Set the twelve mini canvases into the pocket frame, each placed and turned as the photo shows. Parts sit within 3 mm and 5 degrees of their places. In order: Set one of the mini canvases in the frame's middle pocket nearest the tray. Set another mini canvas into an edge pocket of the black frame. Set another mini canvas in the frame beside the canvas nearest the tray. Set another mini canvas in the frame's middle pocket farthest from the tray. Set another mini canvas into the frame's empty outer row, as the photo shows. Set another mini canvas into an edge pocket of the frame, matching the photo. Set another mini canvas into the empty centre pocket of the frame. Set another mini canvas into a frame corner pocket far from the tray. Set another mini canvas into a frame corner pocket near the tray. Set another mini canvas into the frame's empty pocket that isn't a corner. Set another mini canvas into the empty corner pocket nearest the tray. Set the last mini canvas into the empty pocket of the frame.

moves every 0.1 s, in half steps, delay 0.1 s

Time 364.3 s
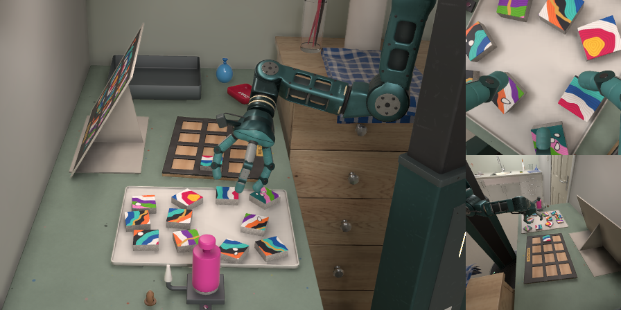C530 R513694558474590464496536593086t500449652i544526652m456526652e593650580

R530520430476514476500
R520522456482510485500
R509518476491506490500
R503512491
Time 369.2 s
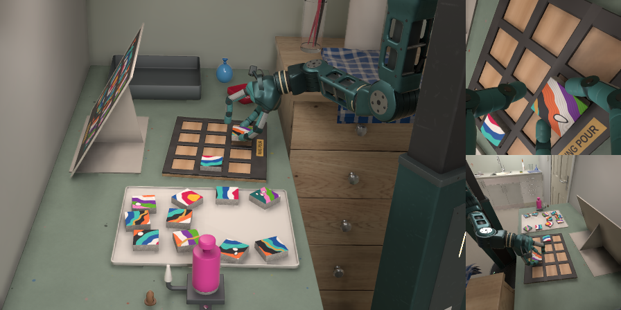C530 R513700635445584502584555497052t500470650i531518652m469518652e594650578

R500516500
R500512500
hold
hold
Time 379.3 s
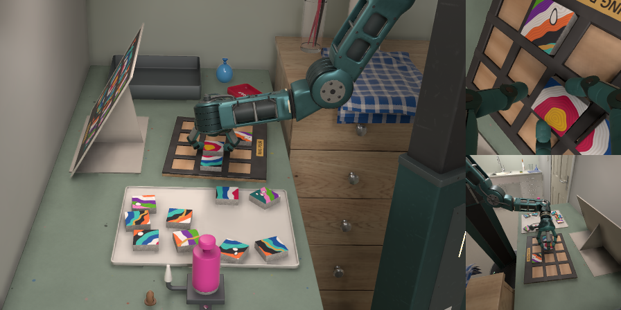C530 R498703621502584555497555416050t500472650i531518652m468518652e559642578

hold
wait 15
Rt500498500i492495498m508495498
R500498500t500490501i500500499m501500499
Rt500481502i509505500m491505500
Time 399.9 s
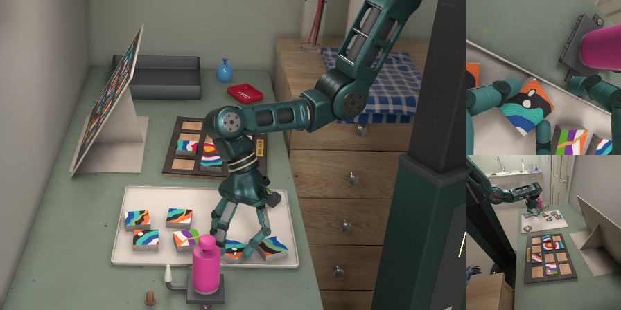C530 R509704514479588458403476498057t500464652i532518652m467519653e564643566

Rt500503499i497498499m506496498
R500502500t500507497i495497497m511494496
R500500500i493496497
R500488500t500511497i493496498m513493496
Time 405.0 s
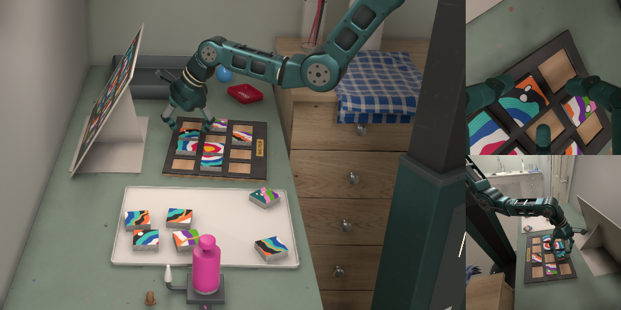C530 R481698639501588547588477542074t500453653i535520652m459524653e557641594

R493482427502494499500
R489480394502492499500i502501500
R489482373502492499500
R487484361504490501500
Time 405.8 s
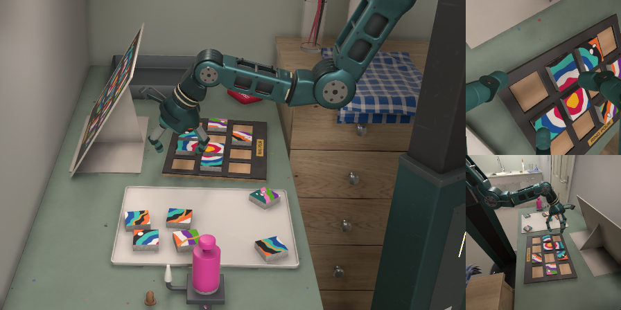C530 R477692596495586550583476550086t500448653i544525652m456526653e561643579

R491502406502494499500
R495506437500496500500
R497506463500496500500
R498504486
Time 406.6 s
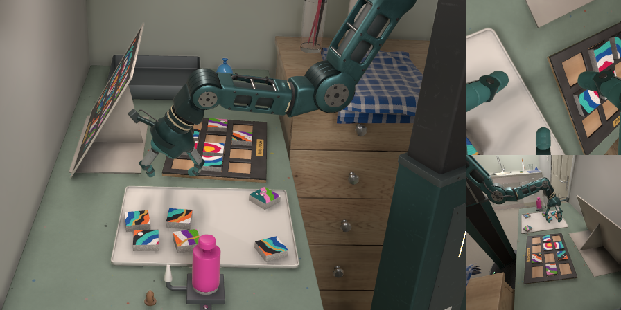C530 R475692574492586551580474555086t500448653i544525652m456526653e557641571

hold
Re500506500
Re500516500
Re500524500
Re497526499
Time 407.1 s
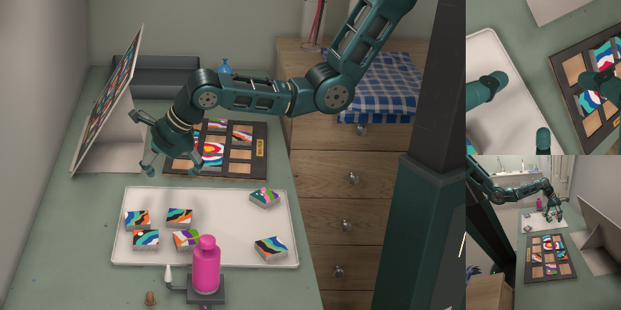C530 R475692574492586551580474555086t500448653i544525652m456526653e557643571

hold
hold
hold
hold
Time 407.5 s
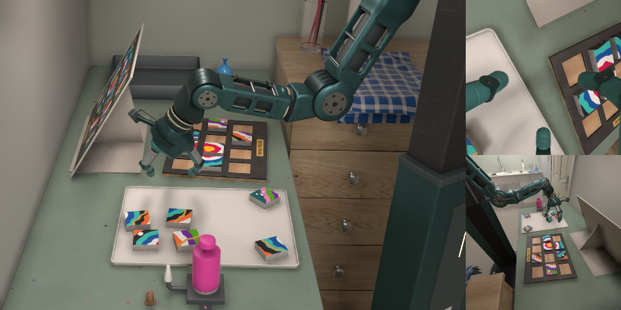C530 R475692574492586551580474555086t500448653i544525652m456526653e557646571

hold
R497496490
R491490478500498500500
R477490453502496499500
R464496427503496501500
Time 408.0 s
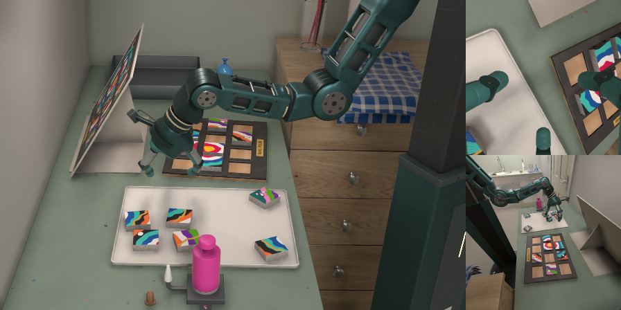C530 R474691572492586551579474555086t500448653i544525652m456526653e556645570

R452508402503494501500
R448518389503492501500
R453524398502492499500
R462526422502494499500
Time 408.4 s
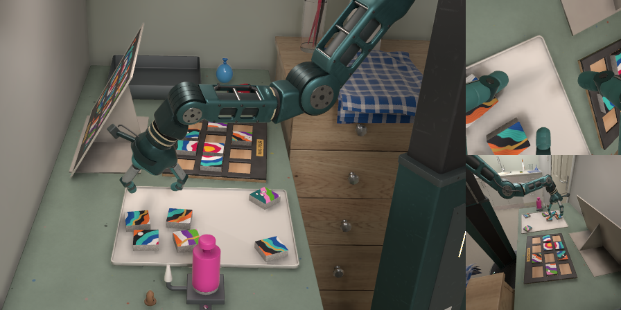C530 R465693554490584553577473558086t500448653i544525652m456526653e546637560

R477522453
R491516478e482480483
R498510494498498501500
hold
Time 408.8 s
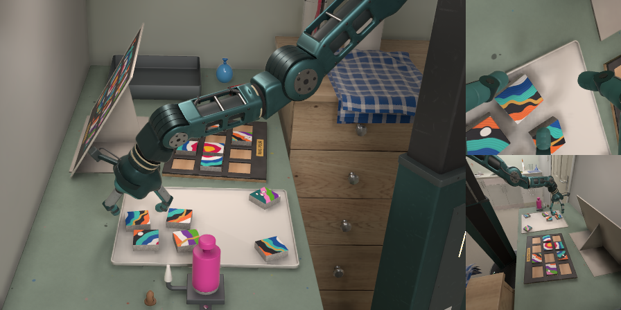C530 R460697542489584554576472559086t500448653i544525652m456526653e537626551

R500500500
hold
R500502500t500503500i498499500m502499500
R501510502t500508500i493496500m507496500
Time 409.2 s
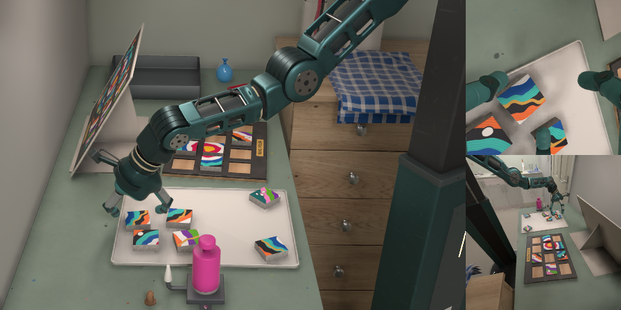C530 R460697542488584553575473560086t500448653i544525652m456526653e537627551

R501520502t500512500i490494500m510494500
R500524500t500512500i490494500m510494500
R500522500t500512500i490494500m510494500
R500516500t500513500i490494500m511494500
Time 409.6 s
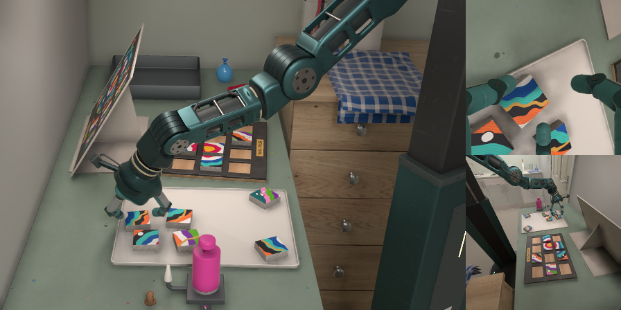C530 R460701542488584553575473560066t500459653i536521652m464521653e535625550

R500510500t500502500i499499500m502499500
Rt500505498i494497498m506496498
Rt500506498i493496498m508496498
hold
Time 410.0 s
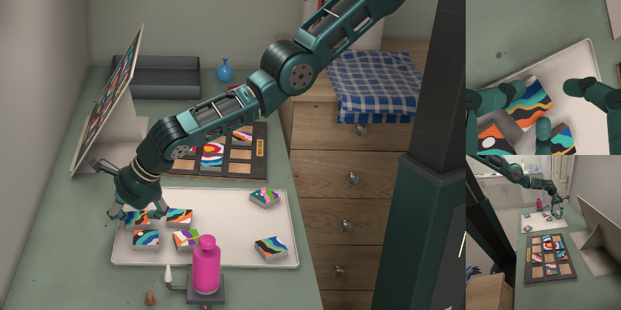C530 R460703542488584553575473560049t500469652i529517652m471517652e534623550

R500502500500500500500
hold
R500498500
R500490500
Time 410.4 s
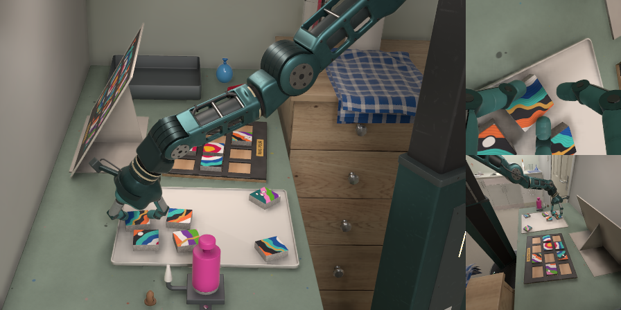C530 R460703542488584553575473560043t500469652i522513650m472516653e534623550

R501480502
R507474515500496500500
R514470529497490499500
R523472553495480497500
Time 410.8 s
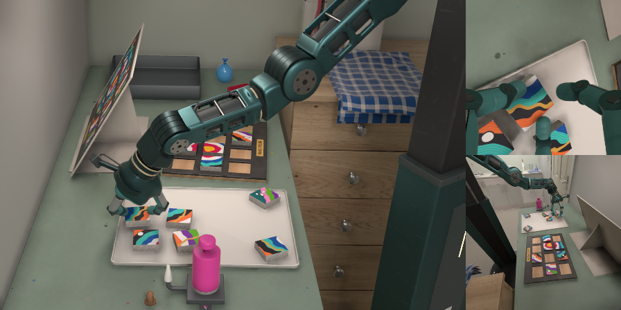C530 R460699543488584553575473561042t500470652i522513650m472516653e537628552

R529476571495472497500
R534480588494466495500
R543482610494456495500
R549482629495448497500
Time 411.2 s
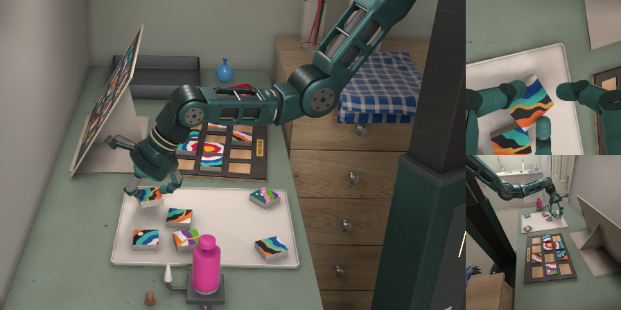C530 R466695556480586547562474574042t500470652i522513650m472516653e550642565

R554486638496444499500
R555488640498444501500
R555492640501444502500
R554496638504444505500
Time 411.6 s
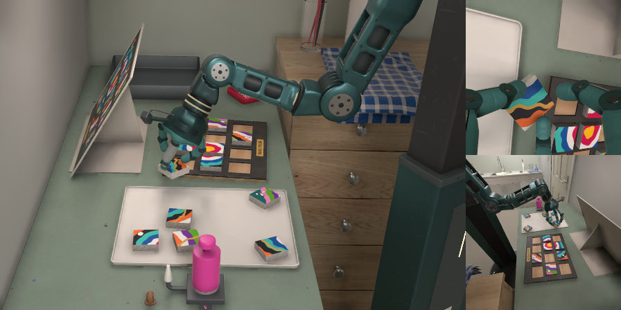C530 R476692583466588533529477593042t500470652i522513650m472516653e566651580

R553500639504446507500
R553504639507446508500
R551508635509448510500
R549512627512452511500
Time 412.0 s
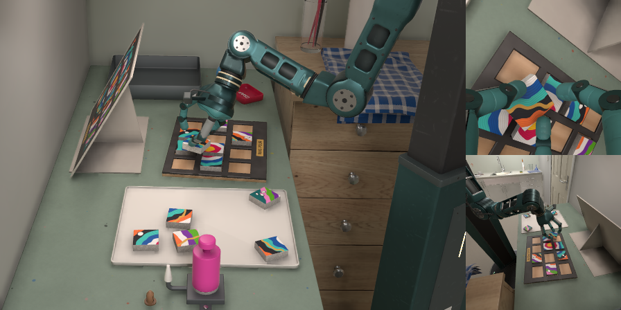C530 R486691607453586520497476597042t500470652i522513650m472516653e572652590

R541514609512460511500
R531518583509470510500
R519518553506482505500
R508516527504492501500
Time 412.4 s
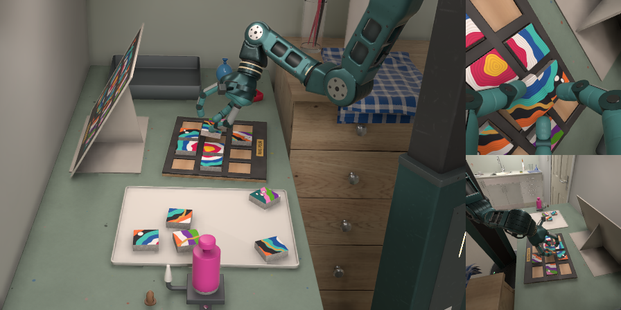C530 R495694632440579507467468589042t500470652i522513650m472516653e573650599

R501508510
hold
hold
R500506500498500494500
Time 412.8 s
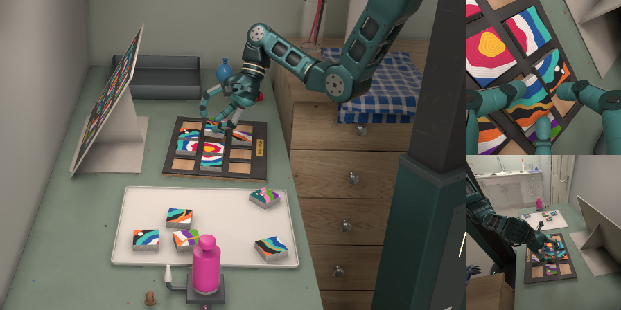C530 R496696635439579506464466587042t500470652i522513650m472516653e572650601

R501512502497500490500
R499516503496500487500
R499516503496500487500
R498516501496498487500
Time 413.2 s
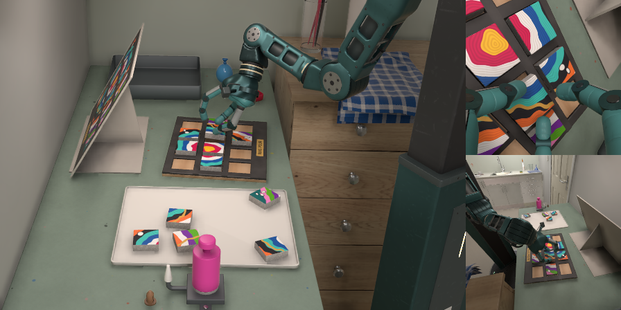C530 R497698636444582504462470588042t500470652i522513650m472516653e570649603

R498514501498498488500
R497510499
R498508501499500498500
hold
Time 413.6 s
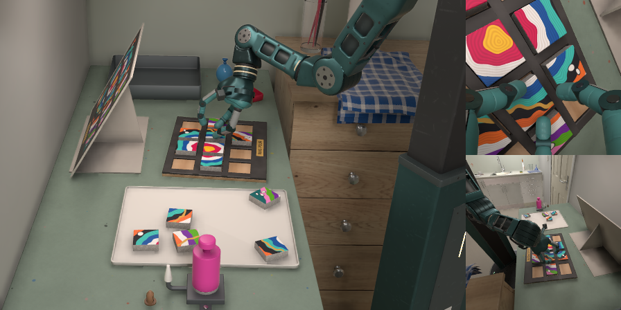C530 R496701636450587502459474588042t500470652i522513650m472516653e566647605

hold
hold
Rt500503499i502501501m505497498
Rt500493500i510506502m497502499
R500496500t500483500i519511502m487507500
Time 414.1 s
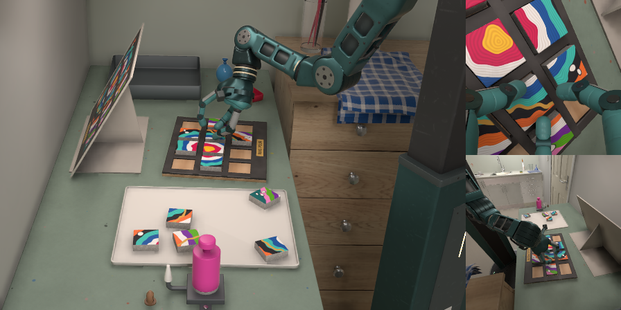C530 R496702636450587502459475588043t500469652i523513651m472516653e566647605

R500494500t500480500i521512501m483510500
R500488500501500504500t500485500m486508500
R501482497504500505500
R501478497504500507500t500496500
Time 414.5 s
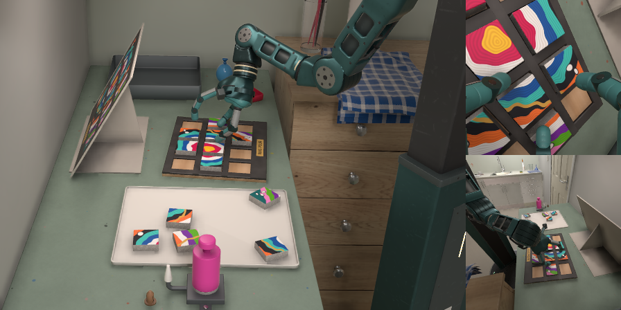C530 R496700636449586503460473588083t500450652i543525652m457525652e567647605

R499476498505500509500t500499500
R500478494506502511500
R499482484505506509500
R497484457499514504500
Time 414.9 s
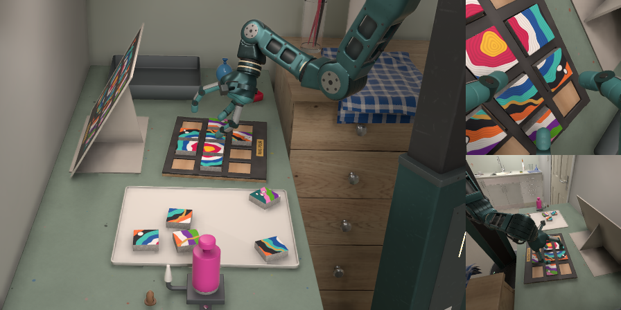C530 R496695635444582506462468587087t500448652i545526652m455526652e570649602

R494484428495524497500
R489484394490532488500
R485486375487538485500
R485490360487544485500
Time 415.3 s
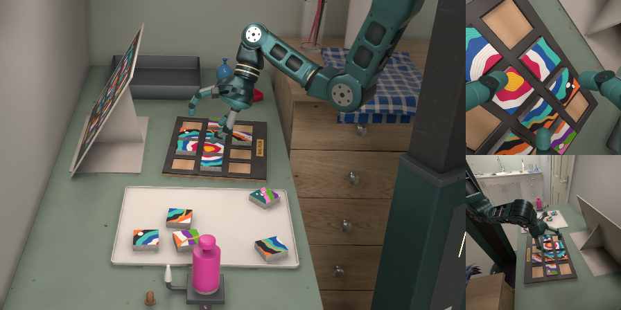C530 R495692618449585513478472594087t500448652i545526652m455526652e574652594

R487494355489548487500
R487496355493548490500
R487498355496548493500
R487502355497548497500
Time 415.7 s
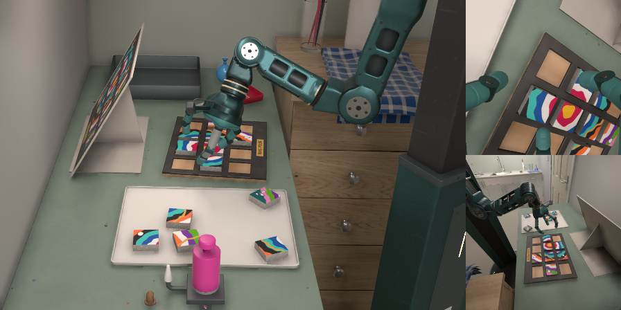C530 R492691589463590523508478597087t500448652i545526652m455526652e577654584

R485504354497548499500
R485508354500550500500
R485510354500548500500
R486512356501548502500
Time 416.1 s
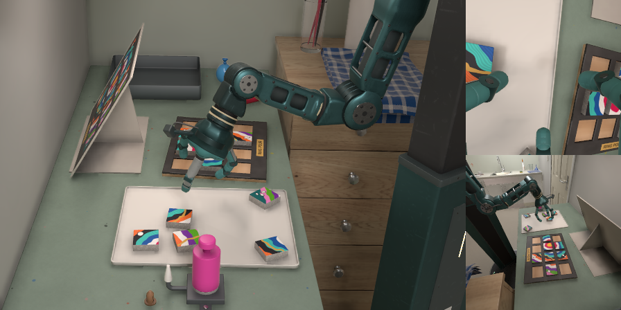C530 R490692560474590535541478588087t500448652i545526652m455526652e574653575

R487514361503546503500
R490518382503538503500
R493518406503530503500
R496518440501520502500
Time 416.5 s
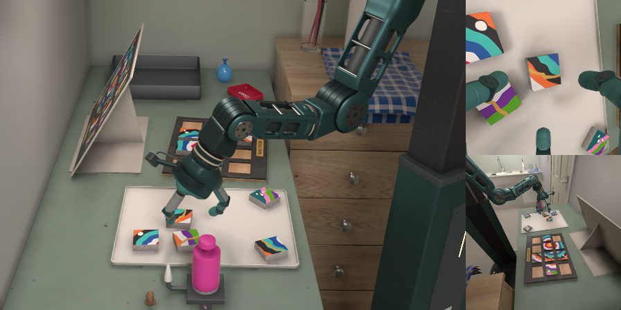C530 R488695533484589544565476572087t500448652i545526652m455526652e563647560

R498514467501512502500
R499510490
hold
R501500502
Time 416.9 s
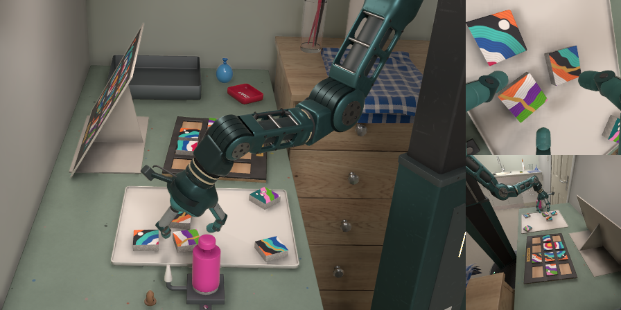C530 R487698527487588546571476566087t500448652i545526652m455526652e559643553

hold
R500502500t500503500i498499500m503499500
R500510500t500508500i493496500m507496500
R500518500t500512500i490494500m510494500
R500522500t500512500i490494500m510494500
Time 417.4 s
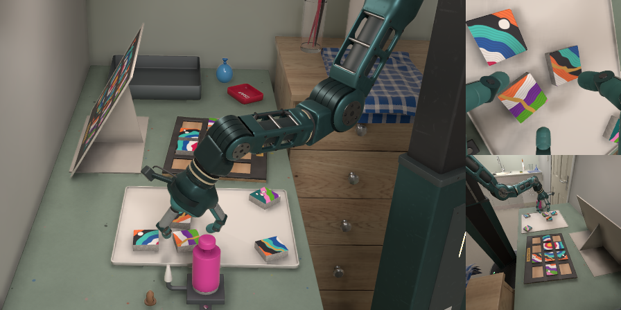C530 R487698527487588545571476567085t500450652i544525652m456525652e559644553

R500522500t500512500i490494500m510494500
R500516500t500512500i490494500m510494500
R500510500t500504500i493496500m507496500
Rt500504499i495497499m505497499
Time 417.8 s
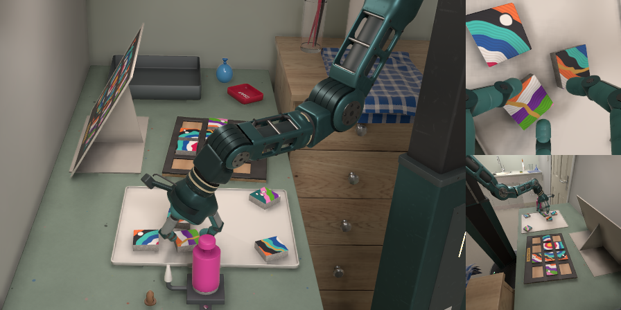C530 R487703527487588545571476567053t500467652i531518652m469518652e559643553

Rt500505498i493496498m507496498
Rt500506499
hold
R500500500
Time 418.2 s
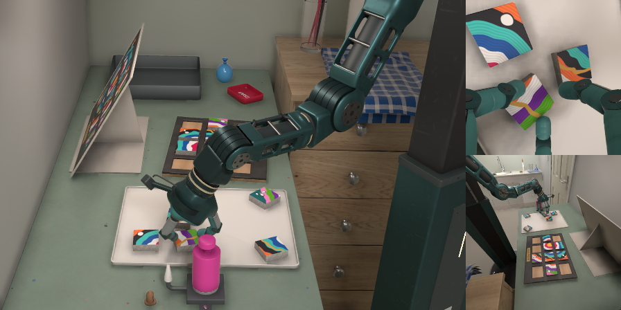C530 R487703527487588545571477567044t500469652i524514651m472516652e559643553

R501496502
R501486502
R499476504498500501500
R499466523496492501500
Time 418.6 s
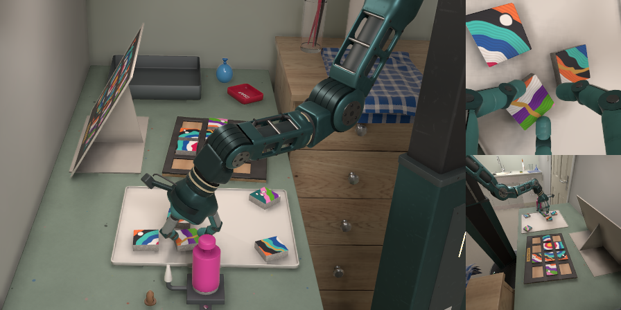C530 R487702527487588545571476567042t500469653i522512651m472516652e559644553

R498464553495484504500
R498468591492472509500
R496472621492464513500
R498478637496460514500
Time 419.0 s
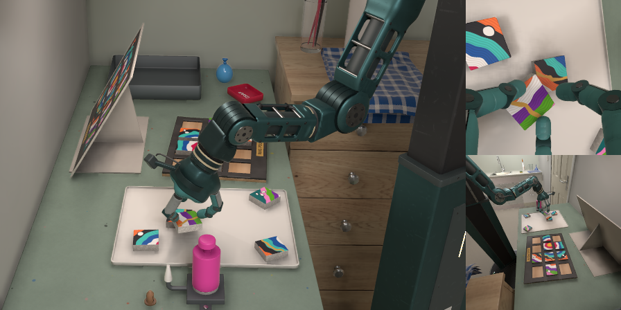C530 R486695537479589540564481575042t500469653i521512651m472516652e565648562

R496484640500460515500
R496488638504460513500
R493490637508460512500
R491494637511460509500
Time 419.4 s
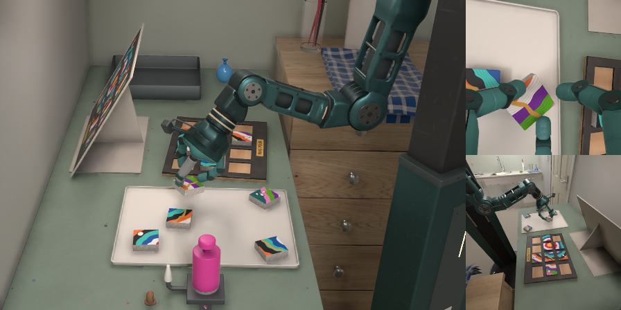C530 R485691565461587529542488590042t500469653i521512651m472516652e578654577

R492496639514462506500
R490498642515464501500
R491498643516464497500
R492500645513464494500
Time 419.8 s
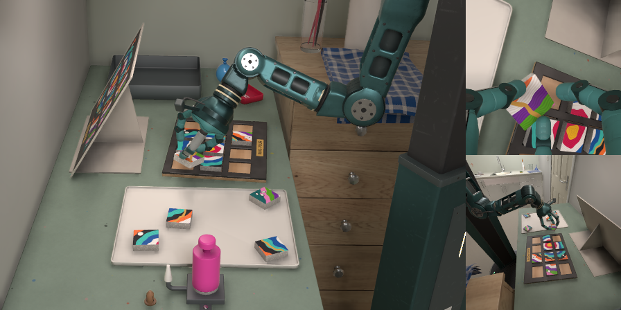C530 R483690593450583524516482597042t500469653i521512651m472516652e578654583

R491502643512464492500
R489506644510462491500
R490508642506462487500
R491510635504464486500
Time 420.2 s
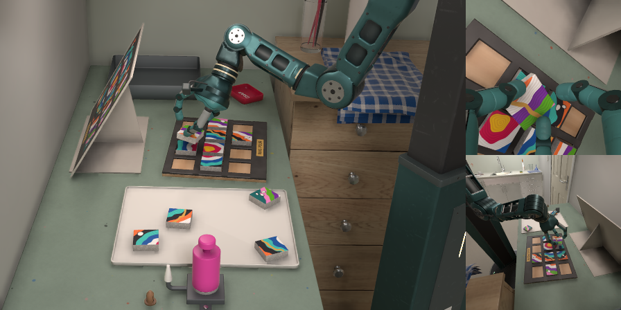C530 R481691622448584516489475596042t500469653i521512651m472516652e566649597

R491514623503468489500
R494516599499474492500
R498518574498480494500
R499518544499486496500
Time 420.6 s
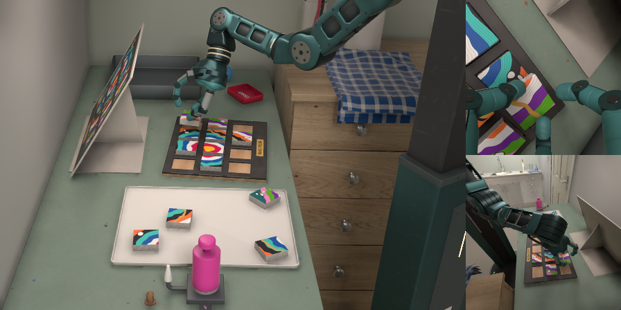C530 R479694647452587505466475591042t500469653i521512651m472516652e551635617

R500516521
R502510506501498497500
R500504500
hold
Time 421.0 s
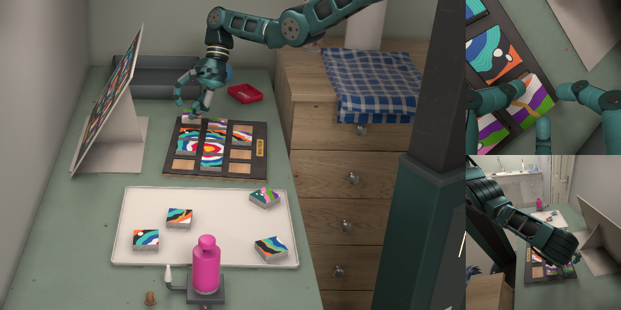C530 R480697653453588502459477588042t500469653i521512651m472516652e546626624

hold
R502510499
R502518499
R502520499
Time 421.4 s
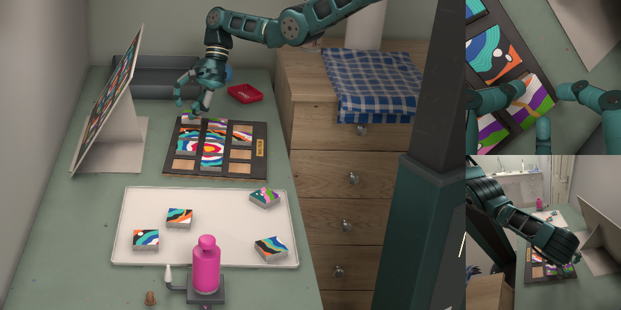C530 R479697653453588502459477588042t500469653i521512651m472516652e546626624

R501518502
R500514500
R500510500
R500506500
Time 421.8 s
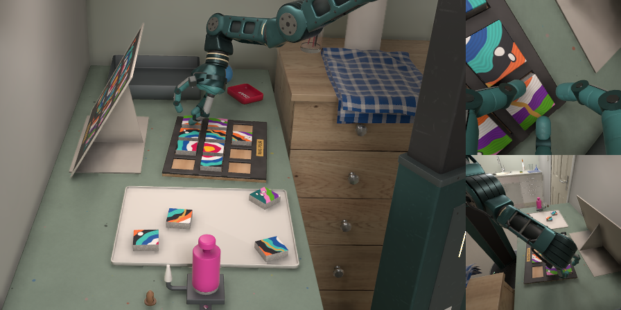C530 R480701653453588502459477588042t500469653i521512651m472516652e545624625

hold
hold
hold
hold
Rt500503498i502501500m505497498
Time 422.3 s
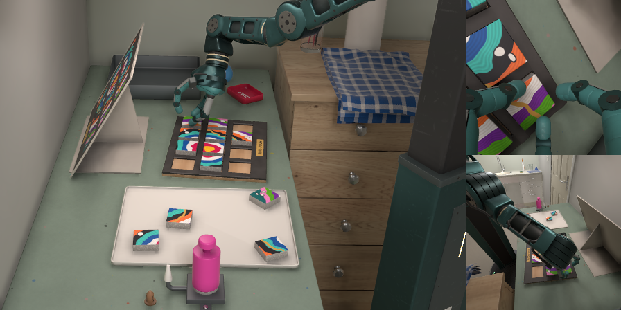C530 R480702653453588502459477588042t500469653i521512651m472516652e544623626

Rt500493500i511506502m496502500
R500500500t500483500i520511502m487508500
R500496500t500480500i521512501m483510500
R500492500t500484500
R500486500t500493500i507504500m493504500
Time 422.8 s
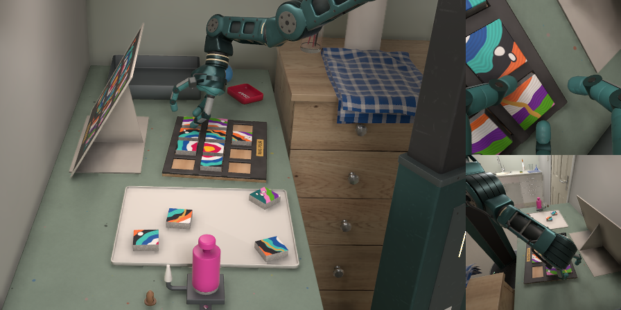C530 R480702653453589502459477588071t500455653i537522653m462522653e545624626

R499482498t500495500
R499478498
R498480494t500499500
R500484485t500501500
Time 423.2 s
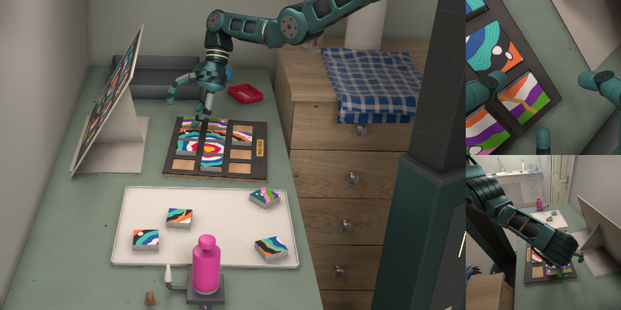C530 R480698653453588502459477588087t500448652i544526652m456526653e546626624

R500486460499500503500
R499486431
R501486397
R499486372501500502500
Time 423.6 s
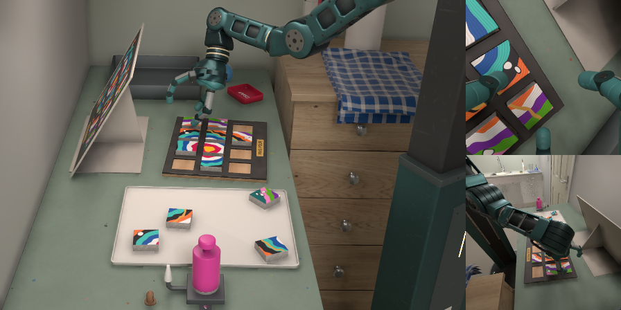C530 R480695646453588502460477588086t500448652i544526652m456526653e550633618

R501492359499500504500
R500494355499500504500
R499498353499500504500
R498500354499500504500
